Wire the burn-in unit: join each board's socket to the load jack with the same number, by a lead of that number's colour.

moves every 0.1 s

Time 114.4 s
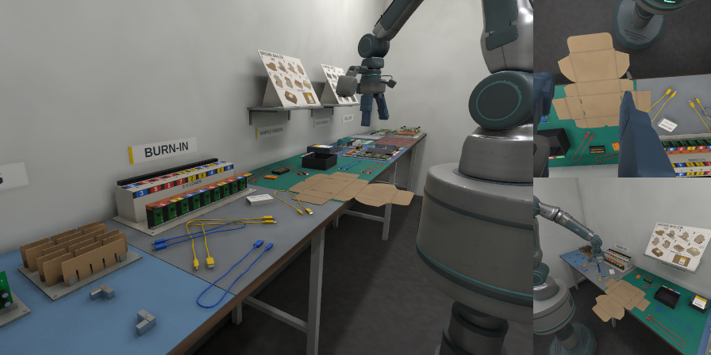C515 R587529507500600500418500443090e624408440

R500499499500500500460
R502500499498501500460
R505503499496503499460
R511507499491507497460
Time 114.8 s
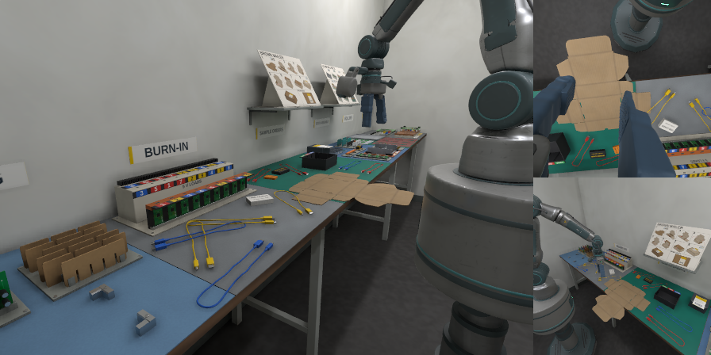C515 R589530507501600495416498446056e624409442

R517511500485511496460
R524517500477516495477
R530521499470520494500
R532523499466521494500
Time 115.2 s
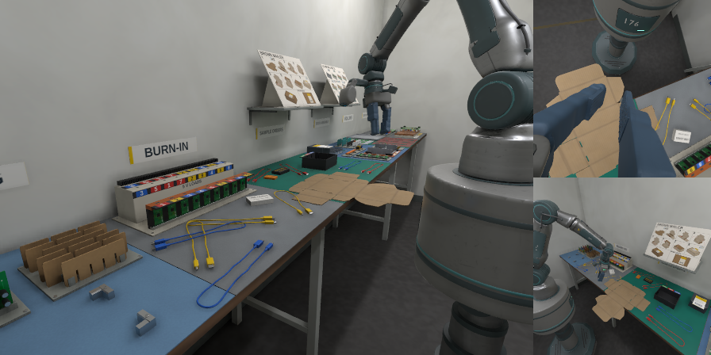C515 R599538508503591459405490471027e621416461

R532523499465522496500
R529520499468519498500
R524515499472516499500
R516510498480511500500
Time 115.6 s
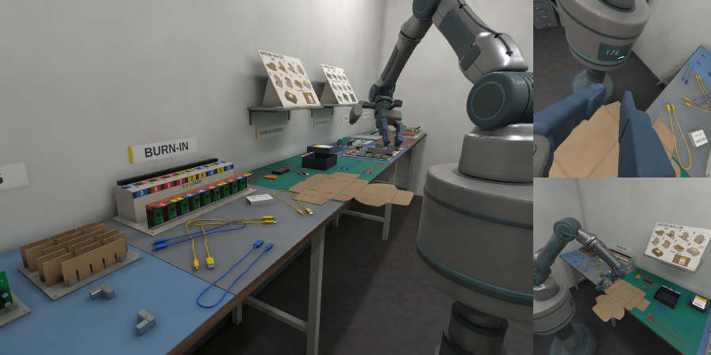C515 R610546508489565424401486503027e626435488

R509507498487507500500
R504503498493503500500
hold
hold
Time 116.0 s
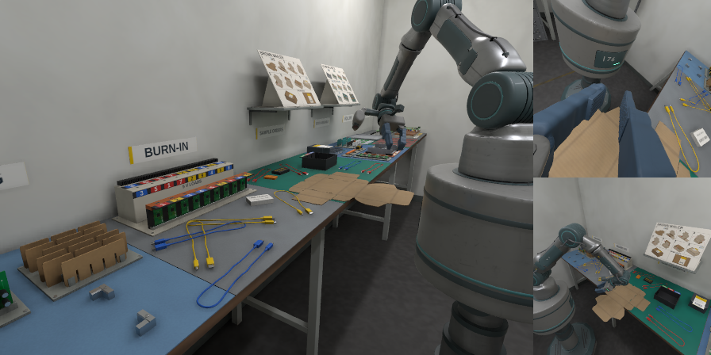C515 R612547508486557419401487508027e629442495

hold
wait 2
R499498498
R499497497
hold
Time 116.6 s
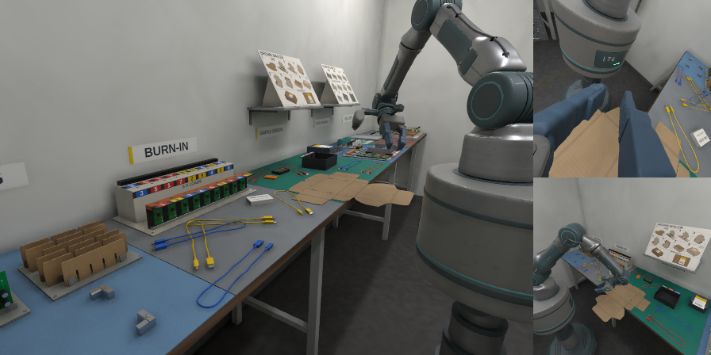C515 R612547508486558420401487508027e629442494

hold
hold
B502504505
B508513517
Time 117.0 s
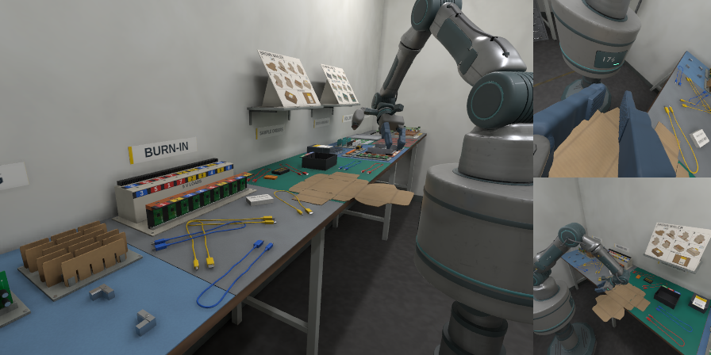C515 R610547508486558419401486507027e628441494

B516526534
B523538550
B527546561
R500499498 B529551568
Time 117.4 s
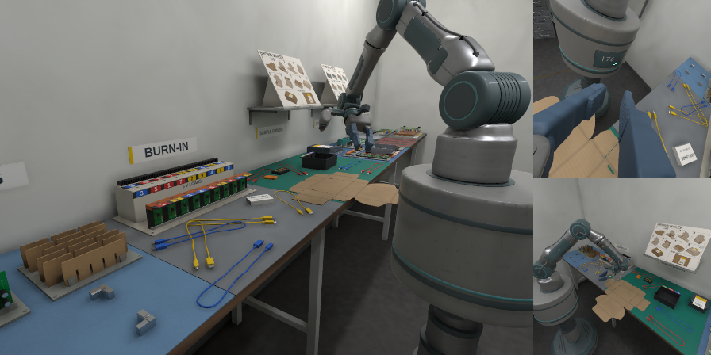C515 R575547500499558418401487492027e600441490

B530553569
B528550565
B525543556
B519532544
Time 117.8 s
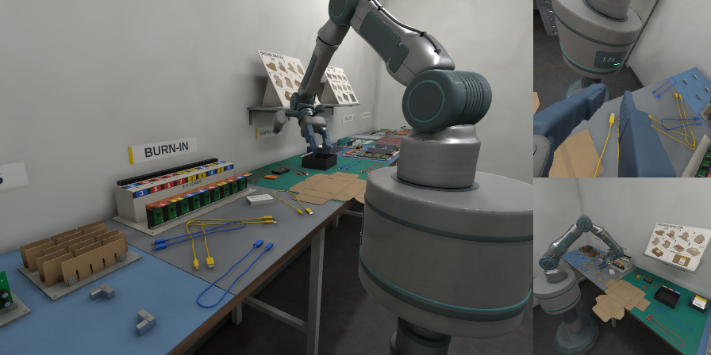C515 R538547484514558420404487474027e563441478

B512520527
hold
hold
hold
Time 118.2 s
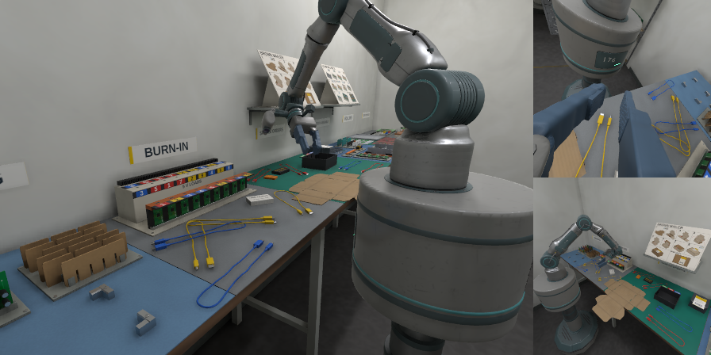C515 R533547481516558420405487471027e554441474

hold
hold
hold
hold
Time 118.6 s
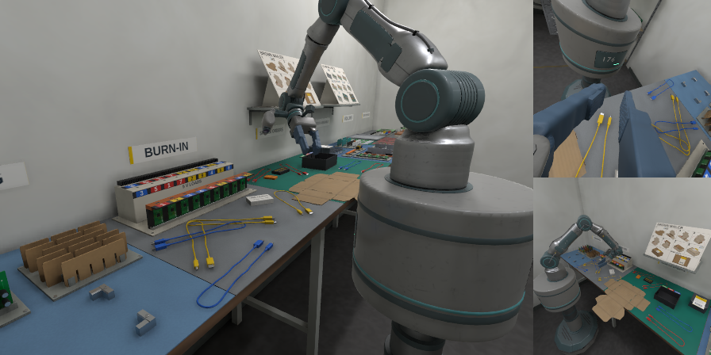C515 R532547481516558420405487471027e554442474

R501505498499500499500
R500514497498500499500
R500528497495500498500
R500539496494500497500
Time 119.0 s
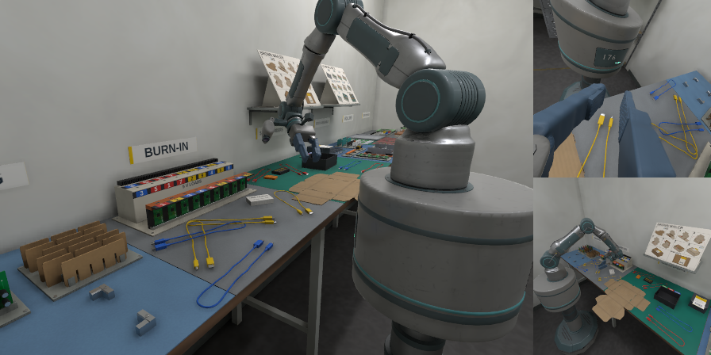C515 R533555480518553417405488472027e552447478

R501549495493500496500
R501552493493499496500
R502550492494499497500
R502544493495500497500
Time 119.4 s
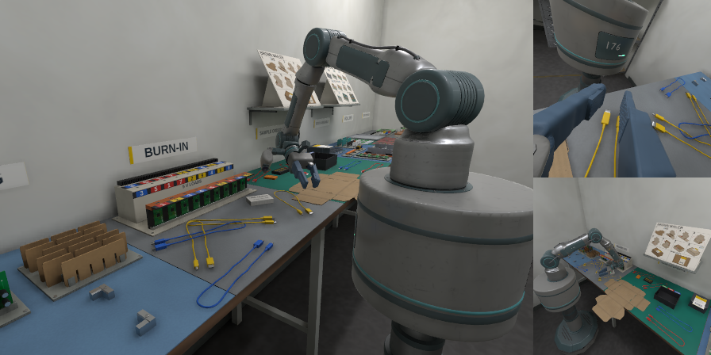C515 R533577478521543412404490472027e546468488

R502536494497500498500
R501528494498500499500
R501518495499500499500
R501511497
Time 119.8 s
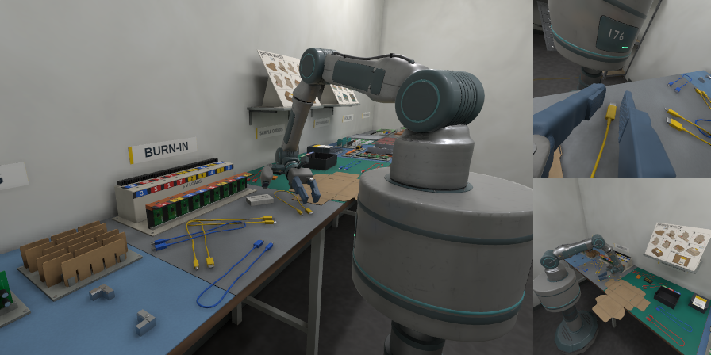C515 R533588476522539411404491472027e543481492

R501505498500500500500
hold
R500499499
hold
hold
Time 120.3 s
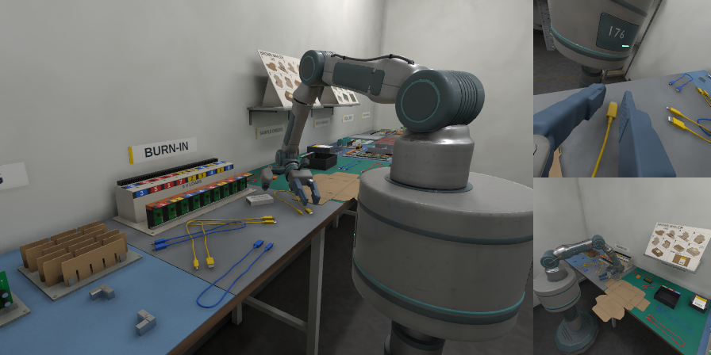C515 R533589476522539411404491473027e543482492

R499500498501498500500
R499502497501497500500
R499504498
R500505498500499500500
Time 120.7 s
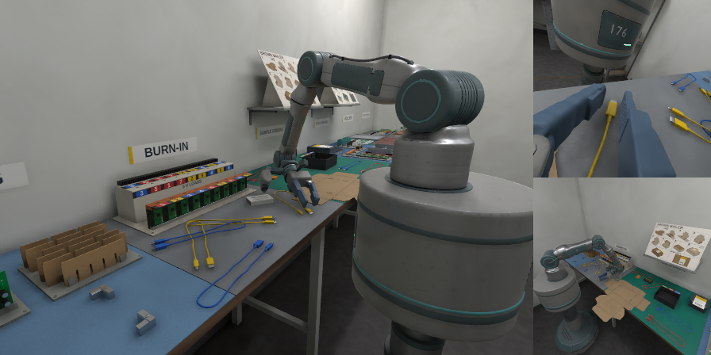C515 R533591476525539411405491470027e542483491

R500505499
R500505499
R500504499
R500504498
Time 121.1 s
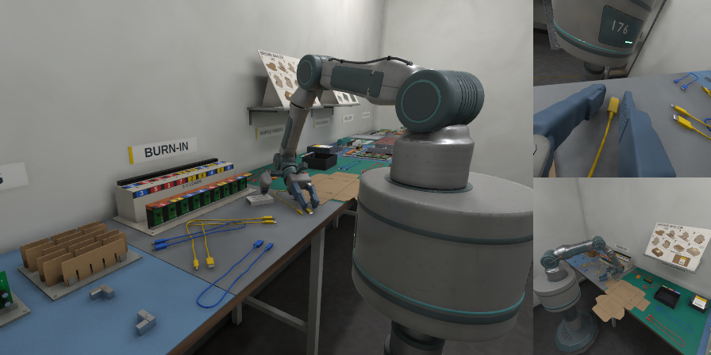C515 R533593476525539412405491469027e541486492

R500505498
R500505499
R501505499
R501505499
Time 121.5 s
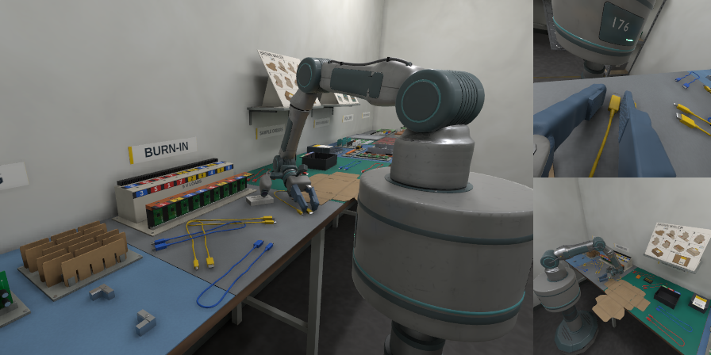C515 R533595476525539411405492469026e541488492

R500499499
hold
hold
hold
hold
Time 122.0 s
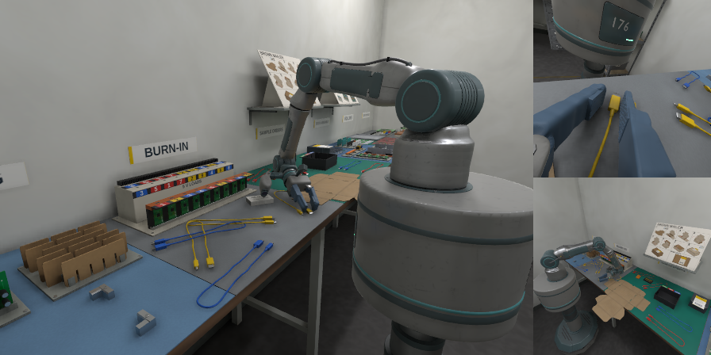C515 R533595476525539412405492469027e541487492

hold
R501499497
R502499496499500501500
hold
R502499497
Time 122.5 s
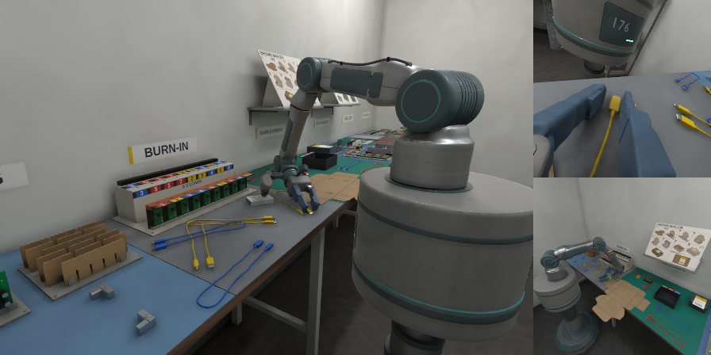C515 R533595476525539411405491469027e541487492

hold
R502499498500501500473
hold
hold
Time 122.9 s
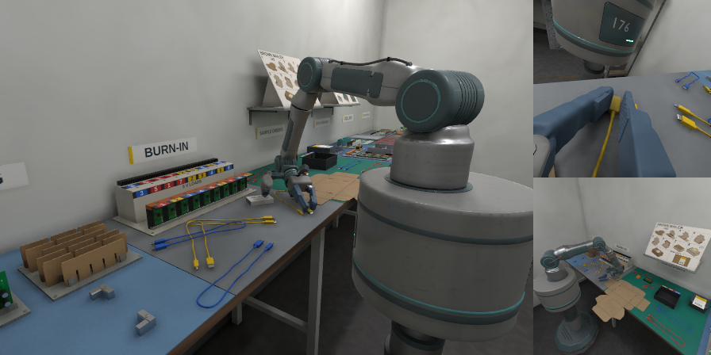C515 R534595476524539411405491470015e542487492

R500499498
hold
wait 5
R500496499
R500491499
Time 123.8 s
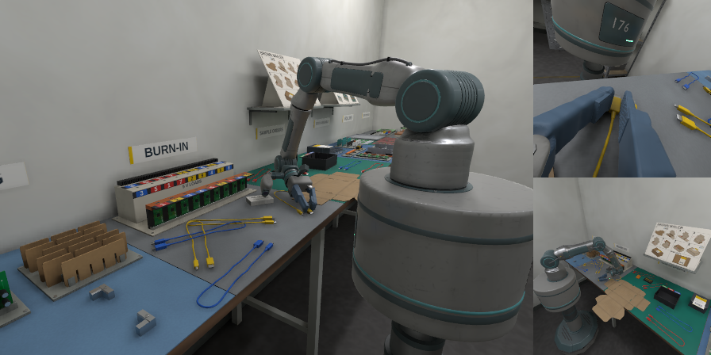C515 R534594476524539411405491470014e542487492

R500481499502499501500
R499472500504499501500
R497459502507498503500
R496449503511497505500
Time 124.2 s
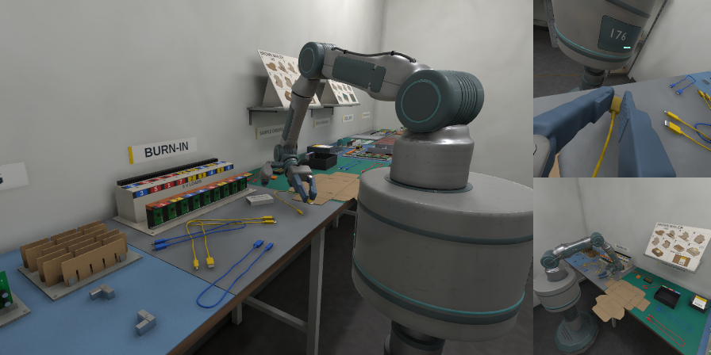C515 R533583476525544414406490468014e543474489

R495439505516496507500
R493435506520495508500
R492432507522494510500
R491431508524494512500
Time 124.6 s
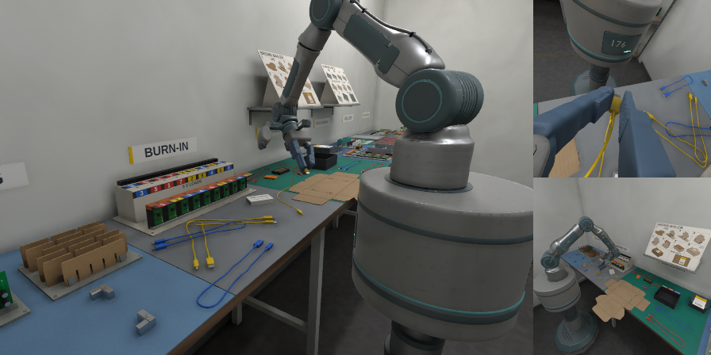C515 R530557479523569431410489459014e549441471

R491431509525495513500
R491430508526495514500
R492430508527495514500
R492429507527496514500
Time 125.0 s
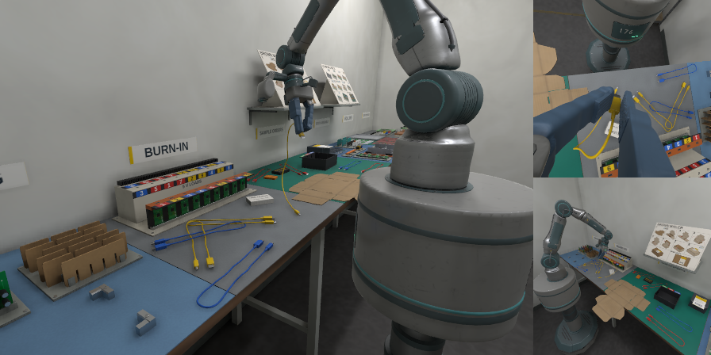C515 R526528483510593464415489448014e565415441

R493428507526496515500
R494428506526496515500
R495429505525497514500
R496431504524497514500
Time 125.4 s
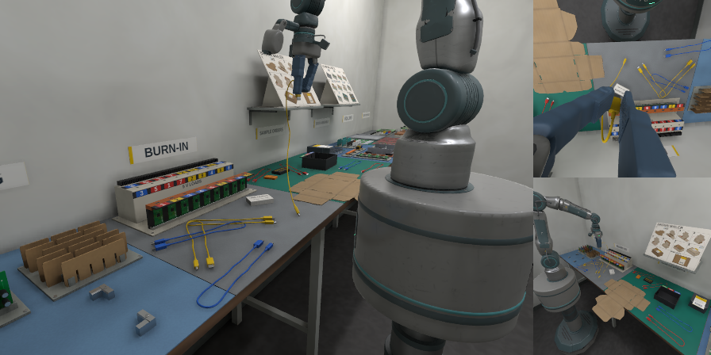C515 R524498485490599502420493440014e584405412

R496439505521497512500
R497449504517498510500
R497465503512499507500
R499478501507499504500
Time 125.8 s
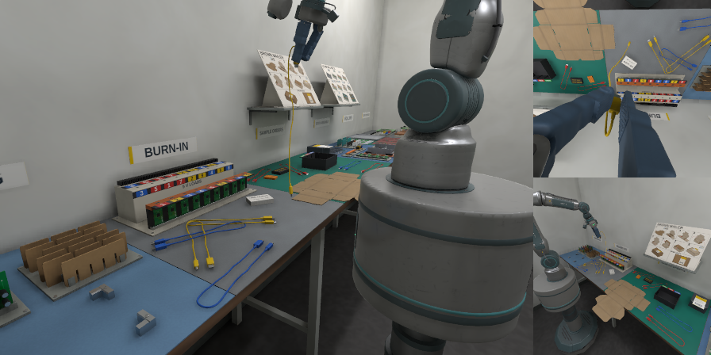C515 R522477487475593526423497436014e596405396

R500490500503499502500
R501496500501500501500
hold
hold
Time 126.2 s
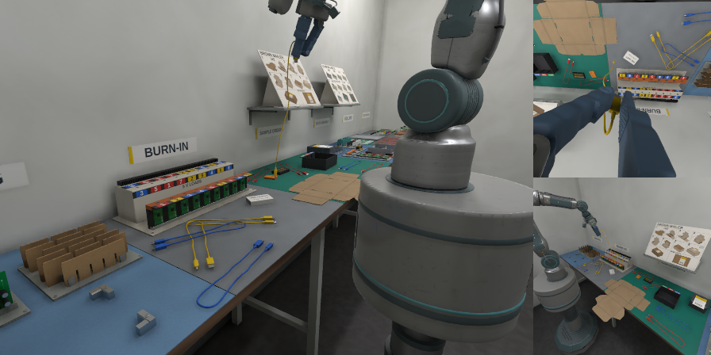C515 R522475487473592528423497436014e597405395

hold
hold
hold
R502499499
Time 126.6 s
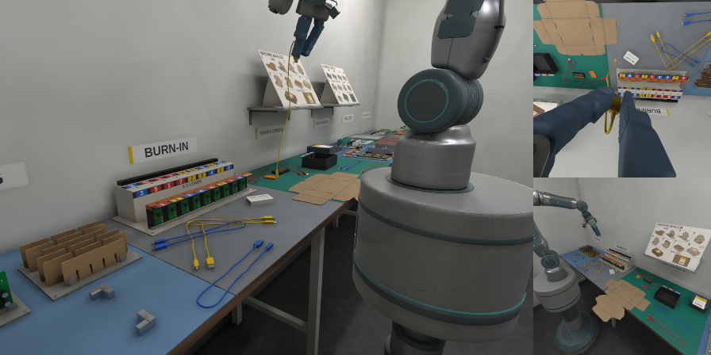C515 R522475487473592528423497436014e597405395

hold
hold
hold
hold
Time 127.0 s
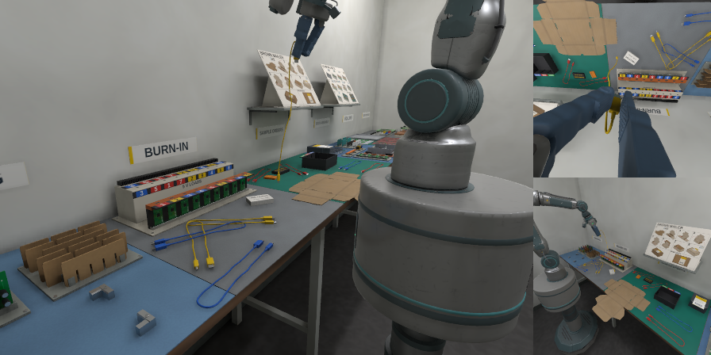C515 R522475487473592528423497436014e597405394

hold
hold
hold
hold
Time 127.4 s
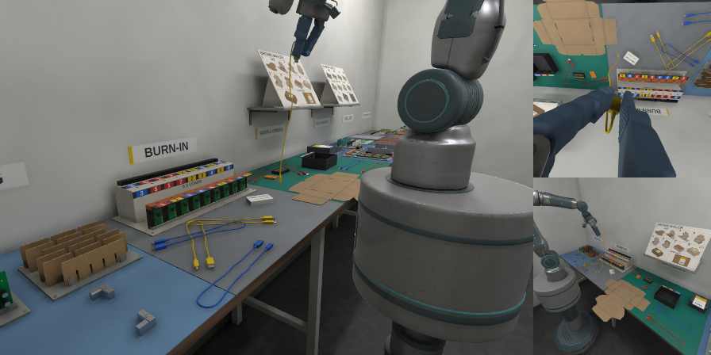C515 R522475487473592528423497436014e597405394

hold
hold
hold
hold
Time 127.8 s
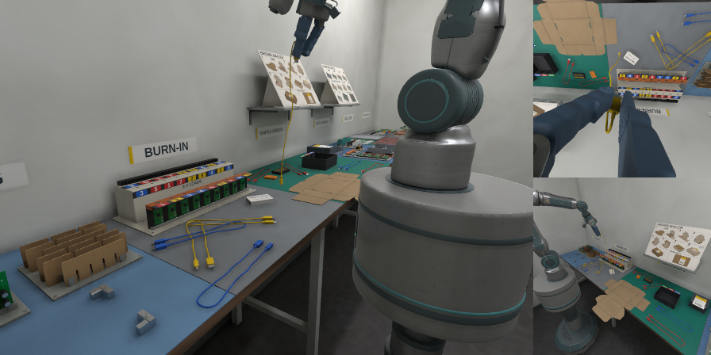C515 R522475487473592528423497436014e597405394

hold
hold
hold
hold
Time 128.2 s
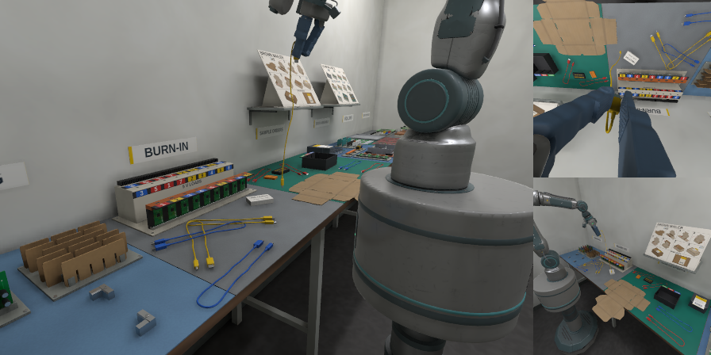C515 R522475487473592528423497436014e597405394

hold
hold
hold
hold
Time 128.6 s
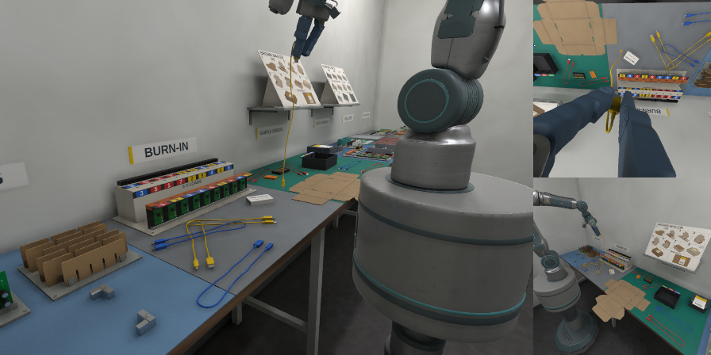C515 R522475487473592528423497436014e597405394

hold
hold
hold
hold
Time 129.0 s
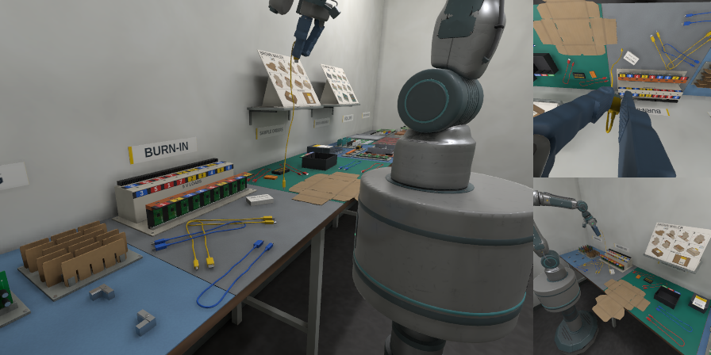C515 R522475487473592528423497436014e597405394

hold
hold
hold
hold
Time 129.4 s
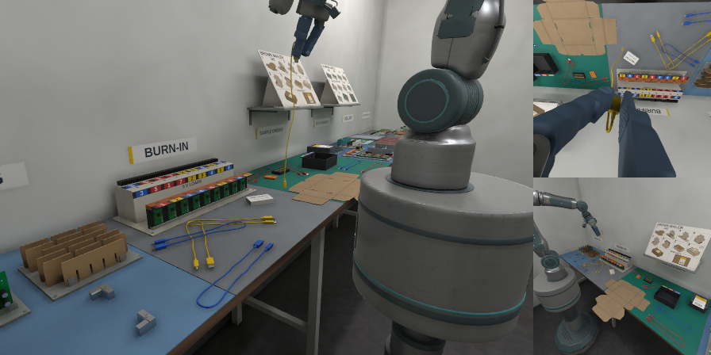C515 R522475487473592528423497436014e597405394

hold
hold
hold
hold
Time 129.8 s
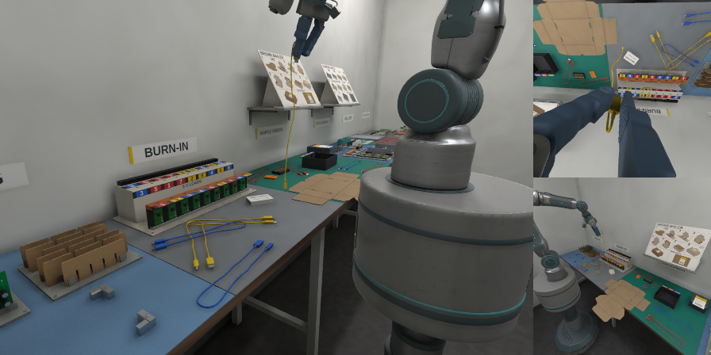C515 R522475487473592528423497436014e597405394

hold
R503499503500501500500
R507499508500503500500
R514500518500506500500
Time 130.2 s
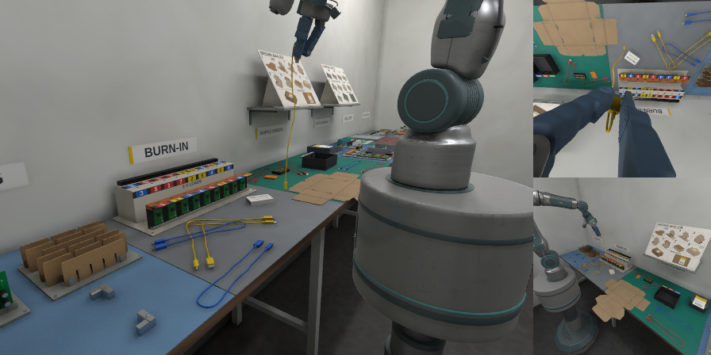C515 R523475489473592528422497437014e596405395

R520500526500508500500
R525501536500510499500
R529501542500512499500
R532501546500513499500
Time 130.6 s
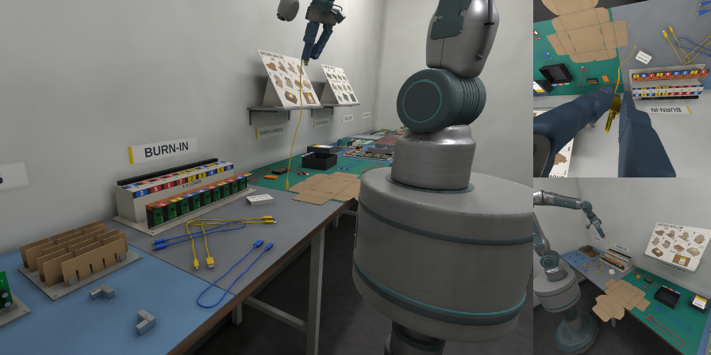C515 R533475504478593531414497448014e591405401

R534500547500512499500
R534500547501512499500
R533501547501511500500
R533501547502511500500
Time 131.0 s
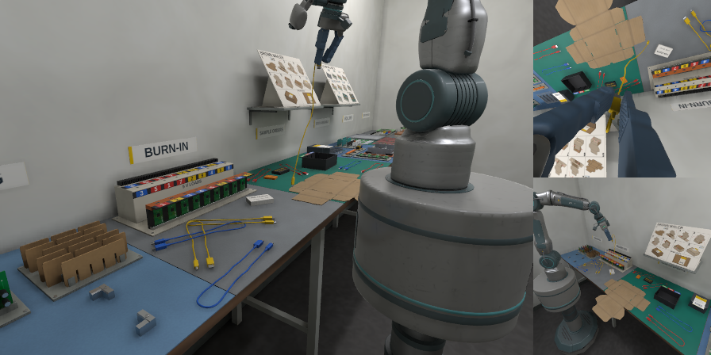C515 R546476524483593533407496464014e587405413

R532501546502510500500
R529503540502508500500
R525507532502506500500
R517513516502504499500
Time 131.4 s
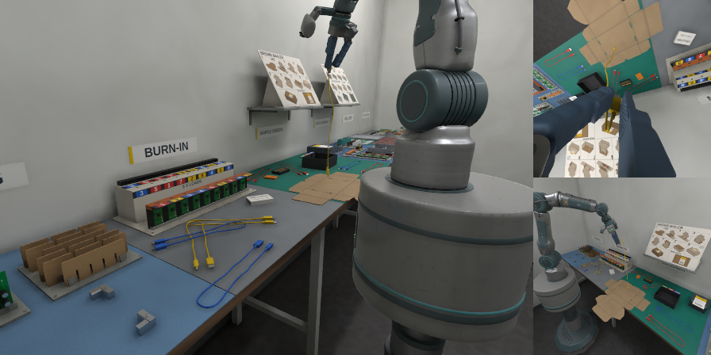C515 R559478542487592536403496475014e585407426

R509519501502501499500
R500526484501498500500
R493532473501495500500
R487537469500492500500
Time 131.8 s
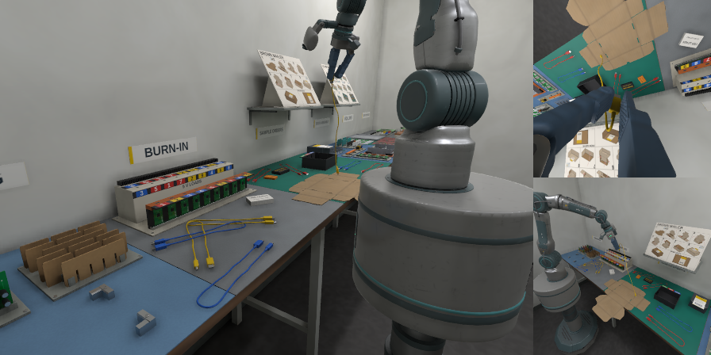C515 R560490538487592538404497473014e586407424

R482541468500490500500
R476544471499487501500
R471546472499485501500
R466546476499484501500
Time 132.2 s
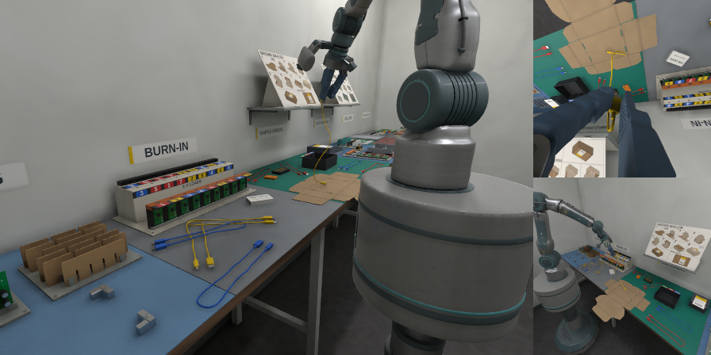C515 R550509526480592534410497456014e585406423

R462546480500484500500
R456545486500483500500
R451544490499483501500
R448543494499484501500
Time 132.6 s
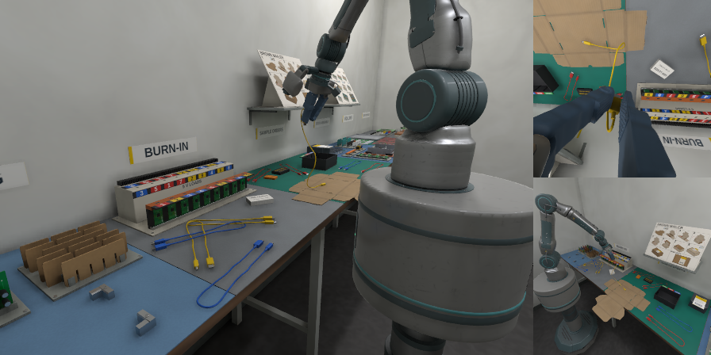C515 R532528520473592528423497436014e578410434

R445541498500485501500
R443538503501486500500
R442536507500486500500
R441534511500487501500
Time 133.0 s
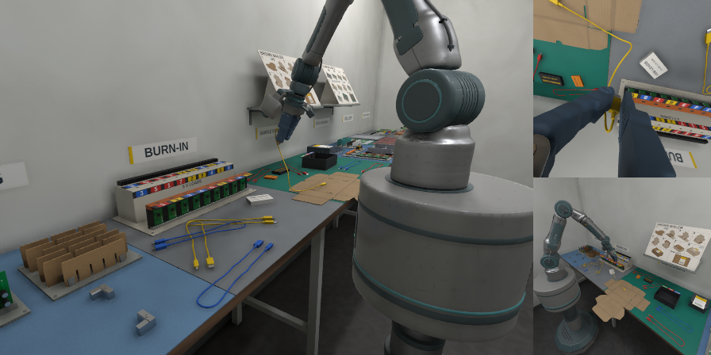C515 R508546521469593521438497421014e563419450

R441533513501487502500
R444530513501489502500
R450528511501491501500
R461524508501494501500
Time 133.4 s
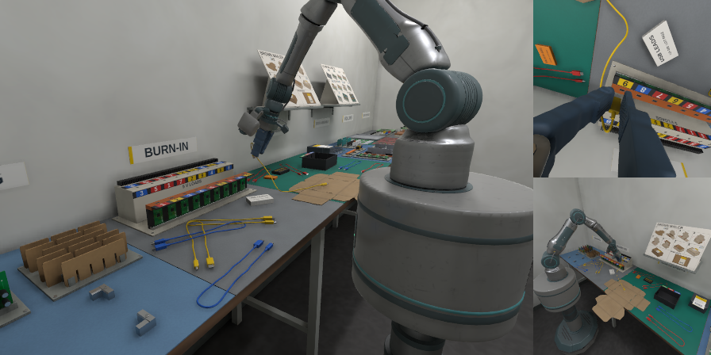C515 R485560526466592516452497412014e548433462

R472520505501496502500
R485514503
R493511501500499501500
R498509500
